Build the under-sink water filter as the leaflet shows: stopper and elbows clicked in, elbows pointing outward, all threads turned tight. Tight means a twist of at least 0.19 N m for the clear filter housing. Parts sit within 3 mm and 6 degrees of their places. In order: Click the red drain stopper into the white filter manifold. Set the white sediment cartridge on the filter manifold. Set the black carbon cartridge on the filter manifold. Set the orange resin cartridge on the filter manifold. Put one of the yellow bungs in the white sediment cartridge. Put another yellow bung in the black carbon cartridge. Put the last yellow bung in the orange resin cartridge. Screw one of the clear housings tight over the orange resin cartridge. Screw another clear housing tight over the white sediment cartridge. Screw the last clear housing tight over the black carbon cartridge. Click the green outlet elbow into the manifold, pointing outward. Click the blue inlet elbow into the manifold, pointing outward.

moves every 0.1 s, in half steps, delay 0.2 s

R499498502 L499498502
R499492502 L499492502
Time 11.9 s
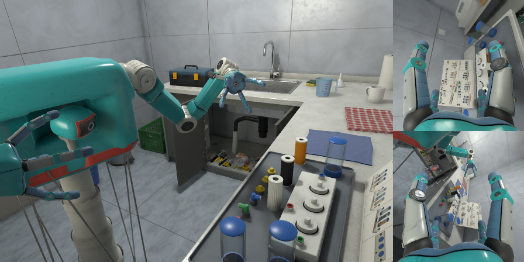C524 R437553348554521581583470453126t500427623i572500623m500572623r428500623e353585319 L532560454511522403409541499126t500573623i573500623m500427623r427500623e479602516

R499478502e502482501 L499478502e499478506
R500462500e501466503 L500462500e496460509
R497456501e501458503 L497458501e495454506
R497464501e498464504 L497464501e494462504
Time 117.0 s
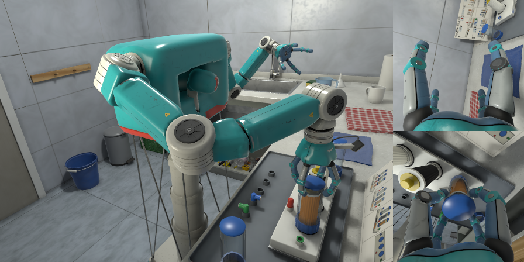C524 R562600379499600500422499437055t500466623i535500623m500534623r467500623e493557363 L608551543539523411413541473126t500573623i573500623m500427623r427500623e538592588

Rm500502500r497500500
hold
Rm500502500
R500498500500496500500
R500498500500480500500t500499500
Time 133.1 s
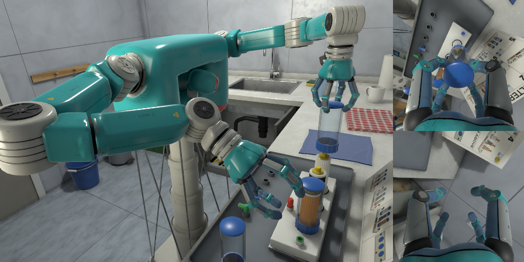C524 R533578342568557455526423442062t500462623i538500623m500538623r462500623e429538342 L589563418500600501573500568051t500531623i532500623m500468623r468500623e587519488

L496566500
L497578501
L500578500
L498570499497500501500
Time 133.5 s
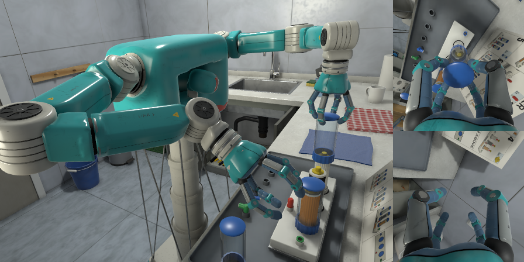C524 R533578342568557455526423442062t500462623i538500623m500538623r462500623e429538342 L587573418500600501573499568051t500531623i532500623m500468623r468500623e588525489

L497560501
L499540502
L499520502
L497506501
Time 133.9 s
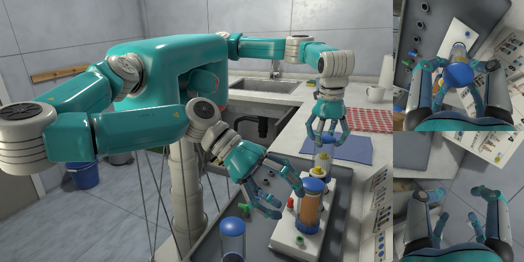C524 R533578342568557455526423442062t500462623i538500623m500538623r462500623e429538342 L587588417499600500573500568051t500531623i532500623m500468623r468500623e589534489

hold
hold
hold
hold
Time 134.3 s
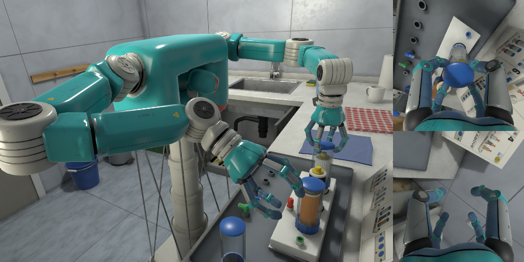C524 R533578342568557455526423442062t500462623i538500623m500538623r462500623e430538342 L587593417499600500573500568051t500531623i532500623m500468623r468500623e588536489

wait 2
L501500503
L501504503
L501506503
L499508502
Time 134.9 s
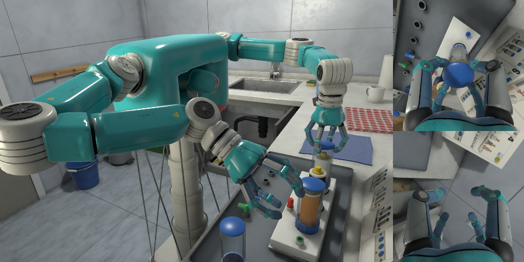C524 R533578342568557455526423442062t500462623i538500623m500538623r462500623e429538342 L587593418499600500573500568051t500531623i532500623m500468623r468500623e589536489

L499508502
L497506501500504500500
L497502501500522500500i481499494r520499493
L495498502499548502500
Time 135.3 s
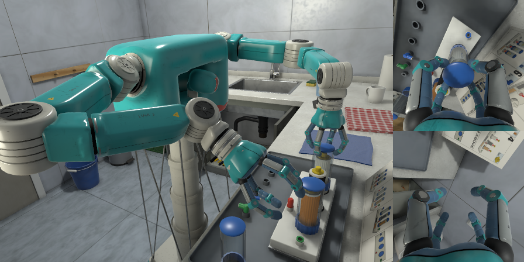C524 R533578342568557455526423442062t500462623i538500623m500538623r462500623e429538342 L587596418499600500573500568051t500531623i532500623m500468623r468500623e589537489

L495498502500576500500
L496498500502596501500
L494498499502604501500
L493498501500606500500
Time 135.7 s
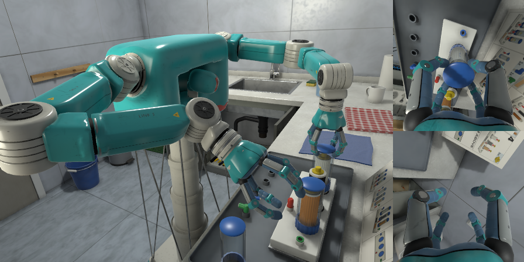C524 R533578342568557455526423442062t500462623i538500623m500538623r462500623e430538342 L588596418499600500592501540051t500532623i531500623m500468623r468500623e589537490

L493498501500608500500
L493498501502606501500
L493498501502608501500
L493498501501606503500
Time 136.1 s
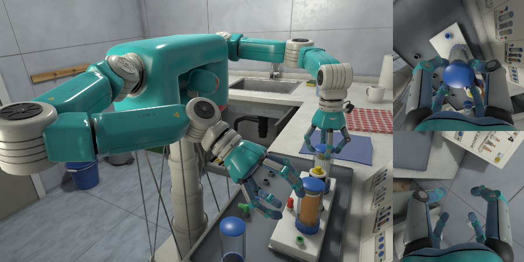C524 R533578342568557455526423442062t500462623i538500623m500538623r462500623e430538342 L588597418500600500593500463051t500532623i532500623m500468623r468500623e589536489

L493498501501606503500
L493498501502608501500
L492498503502608501500
L492498503501606503500
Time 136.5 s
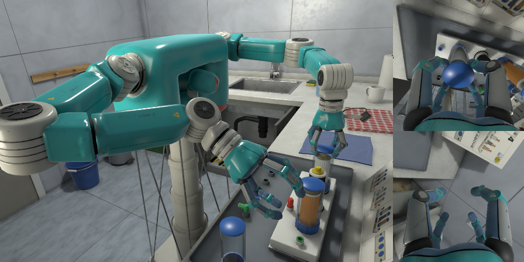C524 R533578342568558455526423442062t500462623i538500623m500538623r462500623e430538342 L588597418499600500538500408051t500532623i532500623m500468623r468500623e588536489

L492498503501606503500
L492498503502608501500
L492500503502608501500
L492500503502608501500
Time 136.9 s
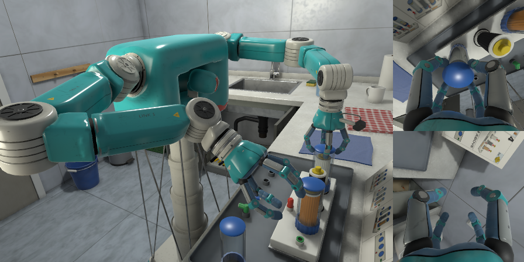C524 R533578342568558455526423442062t500462623i538500623m500538623r462500623e430538342 L588597418499600500469500405051t500532623i532500623m500468623r468500623e589535489

L492498503502606501500
L494498504502606501500
L494500504502608501500
L494500504504608502500
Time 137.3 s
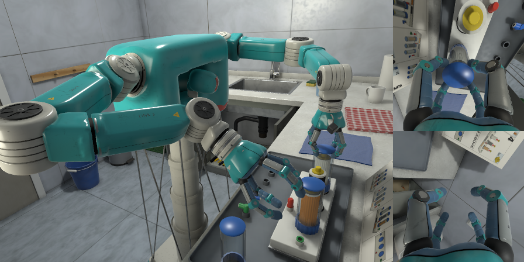C524 R533578342568557455526423442062t500462623i538500623m500538623r462500623e429538342 L588597418500600499406499465051t500531623i532500623m500467623r468500623e589535489

L494500504504608502500
L494500504502606501500e500506500
L494500504503606499500
L494500504503604499500
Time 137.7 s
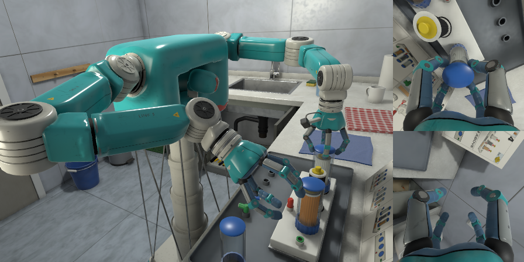C524 R533578342568557455526423442062t500462623i538500623m500538623r462500623e429538342 L588597418499600500410499544051t500531623i532500623m500467623r468500623e589535489

L494500504502586501500i481499494r520499493
L494498504502564501500i481499494r520499493
L495498502502536501500i481499494r520499493
Li481499494r520499493
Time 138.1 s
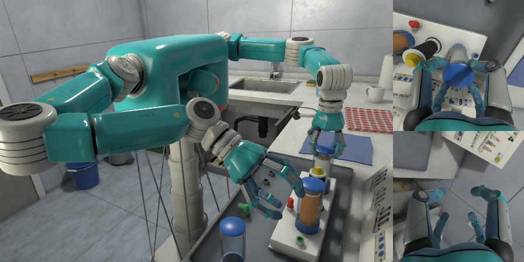C524 R533578342568557455526423442062t500462623i538500623m500538623r462500623e430539342 L588597418499600499462500593051t500531623i532500623m500467623r468500623e589535490

Li481499494r520499493
L494498504501502498500i481499494r520499493
Li481499494r520499493
Li481499494r520499493
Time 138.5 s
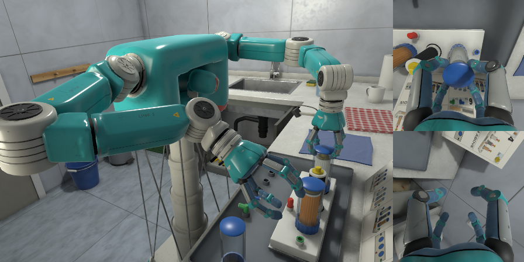C524 R533578342568557455526423442062t500462623i538500623m500538623r462500623e430539342 L588597418499600500477500597051t500531623i532500623m500467623r468500623e589535489

L497496501500500500500i481498494r520498493
Li481498494r520498493
Li481498494r520498493
Li481498494r520498493
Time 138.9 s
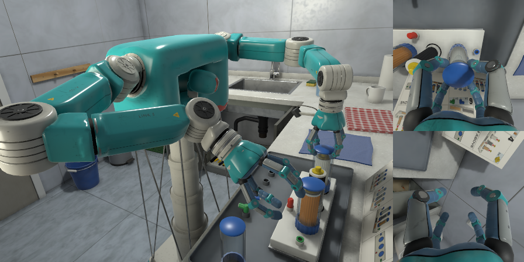C524 R533578342568557455526423442062t500462623i538500623m500538623r462500623e429539342 L588597418499600500477500597051t500531623i532500623m500468623r468500623e589535489

Lt500489496i484499495m499517494r518499494
Lt500495498i493499498m500507498r508499498
Lt500501500i501500500m500499500r499500500
Lt500502500i502500500m500498500r498500500
Lt500503500i503500500m500497500r497500500
Lt500503500i503500500m500497500r497500500
hold
Li502500500
L499498502t500501500i502500500r499500500
L497498501500488500500t500502500
L497500501500470500500
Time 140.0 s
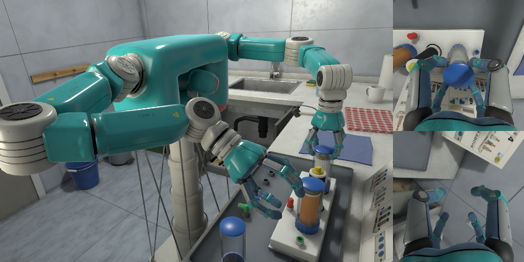C524 R533578342568557455526423442062t500462623i538500623m500538623r462500623e430539342 L588597418499600500478500597060t500536623i536500623m500463623r463500623e589535489

L496500500500442500500
L497498501498416499500
L499496502498404499500
L499496502500400500500
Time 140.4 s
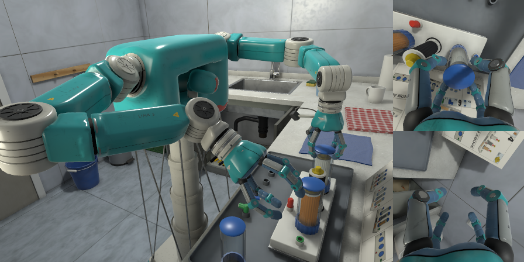C524 R533578342568557455526423442062t500462623i538500623m500538623r462500623e430539342 L587597418499600500447499585062t500538623i537500623m500463623r463500623e588535489

L498498499500400500500
L498498499498400499500
L499496502498400499500
L499496502498400499500
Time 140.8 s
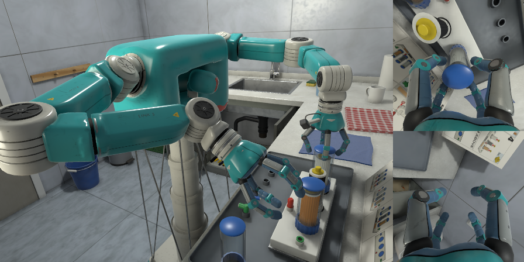C524 R533578342568557455526423442062t500462623i538500623m500538623r462500623e430539342 L587597417499600500403499526062t500538623i537500623m500462623r463500623e588535489

L499498502498400499500
L497498501500398500500
L499498502500400500500
L499496502498400499500
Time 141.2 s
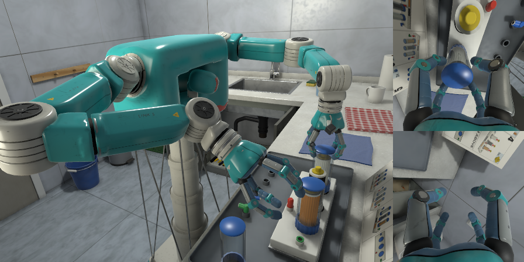C524 R533578342568557455526423442062t500462623i538500623m500538623r462500623e430539342 L587597418499600500413499451062t500538623i537500623m500462623r463500623e589535489

L499496502498398499500
L497498501500400500500
L497498501500400500500
L497498501499400497500
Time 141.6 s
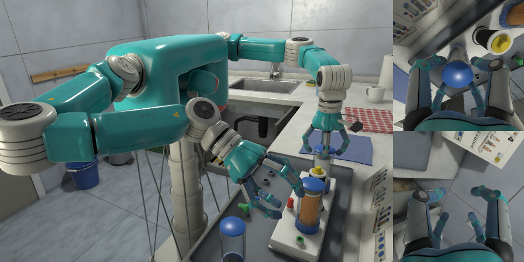C524 R533578342568557455526423442062t500462623i538500623m500538623r462500623e430539342 L587597418499600500463499407062t500538623i537500623m500462623r463500623e589536489

L499496502499400497500
L499496502498400499500
L500496500500400500500
L498498499500400500500
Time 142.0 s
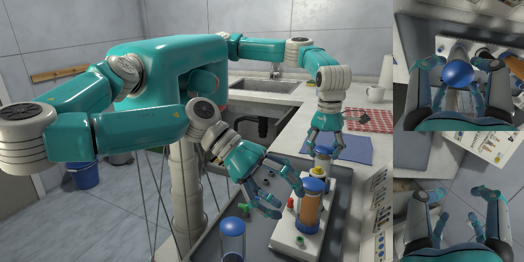C524 R533578342568557455526423442062t500462623i538500623m500538623r462500623e430539342 L587597418499600500537500407062t500538623i538500623m500462623r463500623e589536489

L497498501498398499500
L499498502498400499500
L499496502498400499500
L497496501500400500500
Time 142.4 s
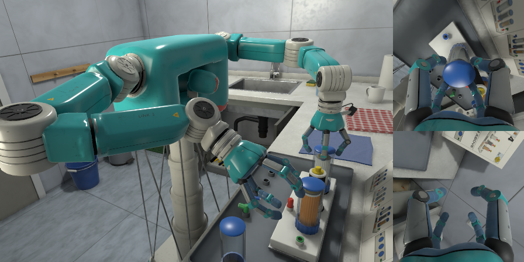C524 R533578342568557455526423442062t500462623i538500623m500538623r462500623e430539342 L587597418499600500595501468062t500538623i538500623m500462623r463500623e588536489

L497498501500400500500
L497498501498402499500
L500498500498414499500
L500496500500434500500
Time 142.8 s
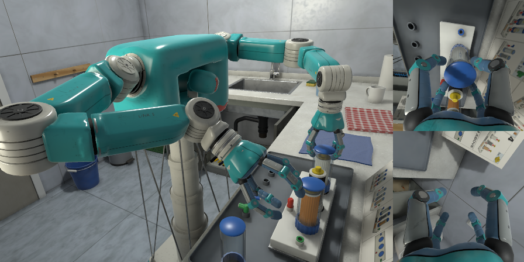C524 R533578342568557455526423442062t500462623i538500623m500538623r462500623e430539342 L587597418499600500594501534062t500538623i538500623m500462623r463500623e588536489

L497496501500462500500
hold
L499498502
Lt500498500i498500500m500502500r503500500
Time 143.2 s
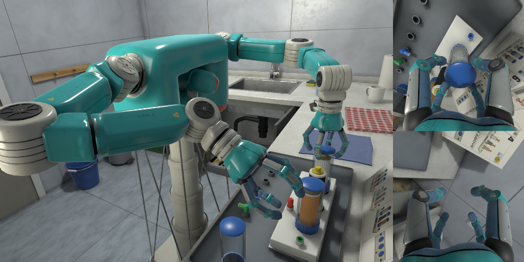C524 R533578342568557455526423442062t500462623i538500623m500538623r462500623e430539342 L587597418499600500566501575062t500538623i538500623m500462623r463500623e588536489

L499498502500500500500t500496500i496500500m500505500r505500500
Li496500500r505500500
Lt500496500i495500500m500505500r500500499
Lt500501500i496500500m500505500
Li496500500m500505500
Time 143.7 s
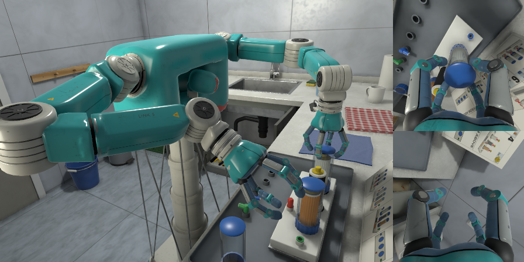C524 R533578342568557455526423442062t500462623i538500623m500538623r462500623e430539342 L587597418499600500566501575056t500535623i535500623m500466623r464500623e589536489

Li496500500m500499500
Li499500500m500499500r500500501
Lt500495499i494500498m500508498r507500499
Lt500489498i486500496m500516495r515500497
L500496500500502500500t500485496i480500493m500522492r521500494
L500496500500518500500
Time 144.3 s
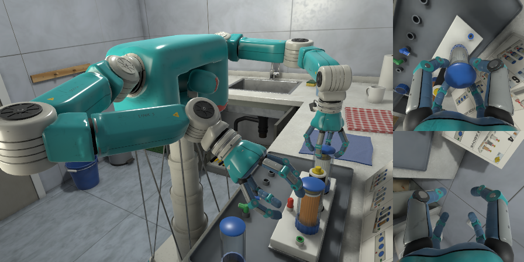C524 R533578342568557455526423442062t500462623i538500623m500538623r462500623e429539342 L587597418499600500566501575053t500535623i531500623m500469623r464500623e588536489

L500496500500542500500
L500496500500570500500
L500496500500594500500m500519493
L500496500500604500500
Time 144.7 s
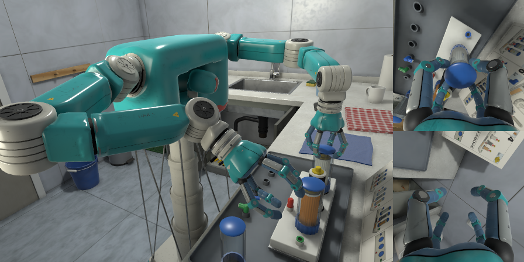C524 R533578342568557455526423442062t500462623i538500623m500538623r462500623e429539342 L587598418499600500577501564051t500534623i530500622m500470623r465500623e588536489

L499496497500608500500
L497498497500608500500
L497498497500608500500
L495496496502610501500
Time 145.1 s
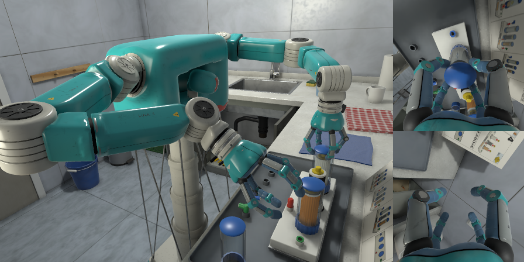C524 R533578342568557454526423442062t500462623i538500623m500538623r462500623e429539342 L587598418499600500599501484051t500534623i530500623m500470623r466500623e589536489

L495496496502608501500
L494498495501610503500
L493498497499608502500
L491498496499610502500
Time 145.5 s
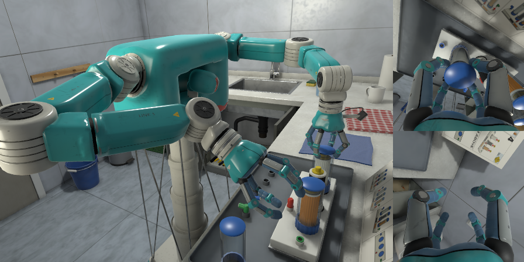C524 R533578342568557454526423442062t500462623i538500623m500538623r462500623e429539342 L588598418500600500564501423051t500534623i530500623m500470623r466500623e589535489

L491498496502610501500
L488498497502608501500
L487498499502608501500
L487498499502610501500
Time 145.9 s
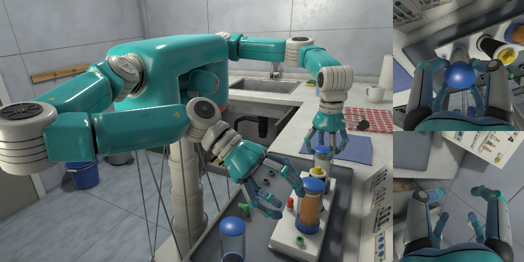C524 R533578342568557455526423442062t500462623i538500623m500538623r462500623e430539342 L588598418500600500477500403051t500534623i530500623m500470623r466500623e589535489

L488498501502610501500
L488498501501610503500
L488498503504610502500
L489498504502610501500
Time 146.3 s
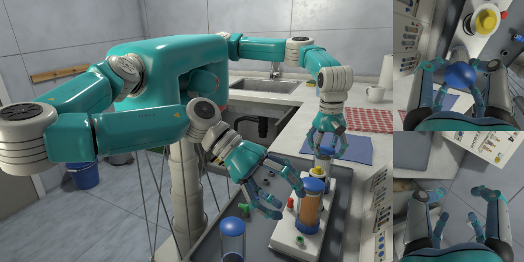C524 R533578342568558455526423442062t500462623i538500623m500538623r462500623e430539342 L588598417500600499413499450051t500534622i530500623m500470623r466500623e589535489

L489498504502608501500
R497494503498500499500 L490498507502608501500
L490498507503608499500m501520492
L493498506503610499500
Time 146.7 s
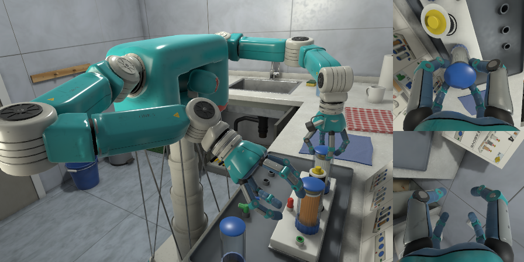C524 R533578342568558455526423442062t500462623i538500623m500538623r462500623e429539342 L588598417499600499402499520051t500534622i530500623m500470623r465500623e588535489

L495498506504608502500
L495498506502590501500
L495498506503568499500
L497498507503540499500m501520493
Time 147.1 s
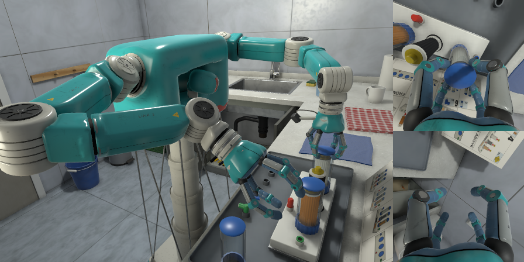C524 R533578342568557454526423442062t500462623i538500623m500538623r462500623e429539342 L588598417499600499447500585051t500534622i530500623m500470623r465500623e588535489

Lm501520493
L498498505500502500500m501520492
Lm501520492
L499496502m501520492
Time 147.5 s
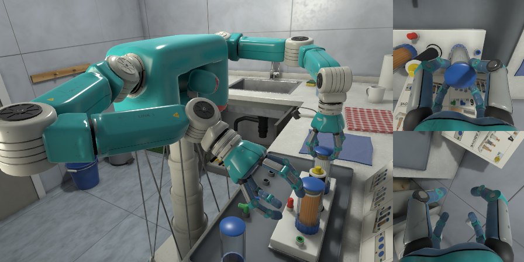C524 R533578342568557454526423442062t500462623i538500623m500538623r462500623e429539342 L587598417499600500478500597051t500534622i529500623m500470623r465500623e588535489

Lm501520493
Lm501520493
Lm501520493
Lt500488496i483500493m501519493r519500494
Lt500494499i491500498m501509498r509500498
Lt500501500i500500501m500500501r500500501
Lt500502500i502500500m500498500r498500500
Lt500503500i503500500m500497500r497500500
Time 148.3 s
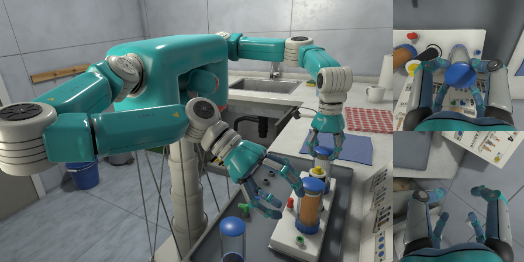C524 R533578342568557454526423442062t500462623i538500623m500538623r462500623e429539342 L587598417499600500478500597051t500534623i530500623m500470623r465500623e588535488

Lm500498499
hold
Lt500499500r501500500
L497498501t500499500i502500500m500499500r501500500
L498498504500490500500i504500500m500496500
L502498510500476500500t500501500i504500500
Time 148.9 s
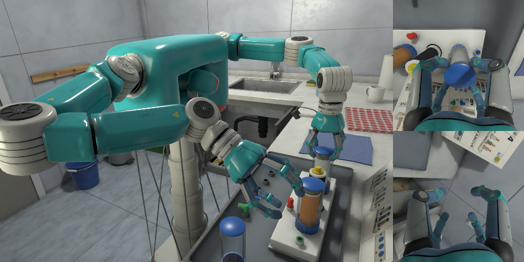C524 R533578342568557454526423442062t500462623i538500623m500538623r462500623e429539342 L587598417499600500478500597058t500537623i533500623m500466623r462500623e588535488

L502498510500448500500
L500498504498420499500
L499496502498404499500
L499496502500400500500
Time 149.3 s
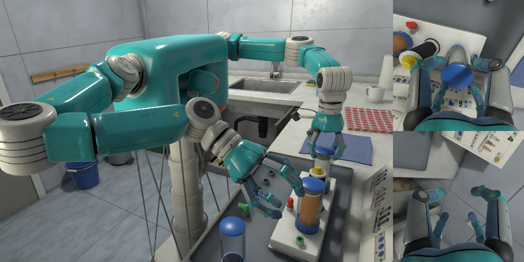C524 R533578342568557454526423442062t500462623i538500623m500538623r462500623e429539342 L588598418499600500450499587062t500537623i537500623m500462623r462500623e589535490

L500496500500396500500
L498496499498396499500
L497498501498398499500
L499498502498398499500
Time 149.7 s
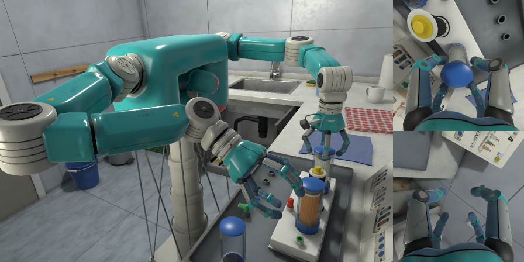C524 R533578342568557454526423442062t500462623i538500623m500538623r462500623e429539342 L588598418499600500404499527062t500538623i538500623m500462623r462500623e589535490

L499498502500398500500
L499496502500398500500
L497496501499398497500
L497496501499398497500
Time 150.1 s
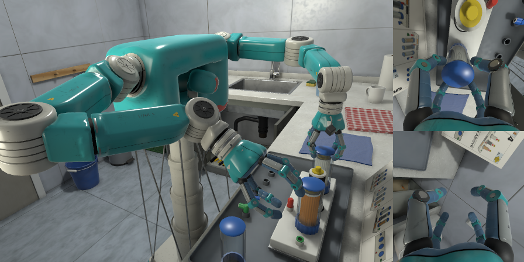C524 R533578342568557454526423442062t500462623i538500623m500538623r462500623e429539342 L588598418499600500412499452062t500538623i538500623m500462623r462500623e589535490

L499498502498398499500
L499498502498398499500
L499498502500398500500
L500496500500398500500
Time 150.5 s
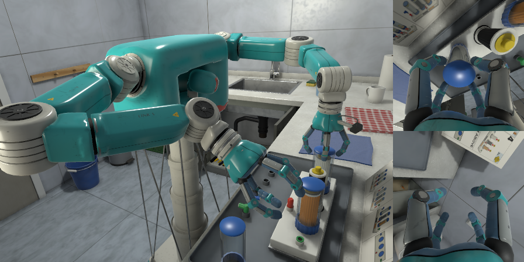C524 R533578342568557454526423442062t500462623i538500623m500538623r462500623e429539342 L588598418499600500462500407062t500538623i538500623m500462623r462500623e589535490

L498496499498398499500
L497498501498398499500
L499498502498398499500
L499498502500398500500
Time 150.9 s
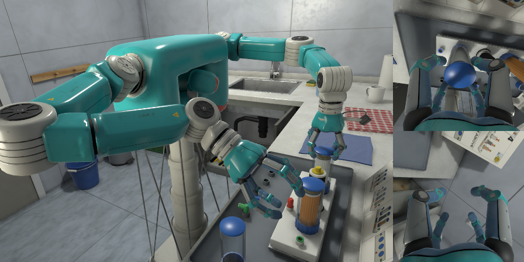C524 R533578342568557454526423442062t500462623i538500623m500538623r462500623e429539342 L588598418499600500547500412063t500538623i538500623m500462623r462500623e589535490

L497496501500398500500
L497496501498398499500
L499496502499400497500
L499498502500398500500
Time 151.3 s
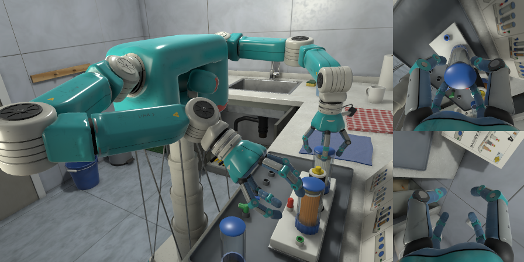C524 R533578342568557454526423442062t500462623i538500623m500538623r462500623e429539342 L588598418499600500592501461063t500538623i538500623m500462623r462500623e589535490

L500498500500398500500
L499498502498398499500
L497496501498410499500
L497496501500430500500
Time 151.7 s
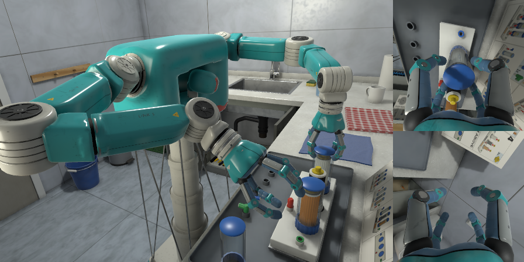C524 R533578342568557454526423442062t500462623i538500623m500538623r462500623e429539342 L588598418499600500589501546063t500538623i538500623m500462623r462500623e589535490

L497498501500456500500
hold
L499498502
L499496502500500500500i499500500r501500500
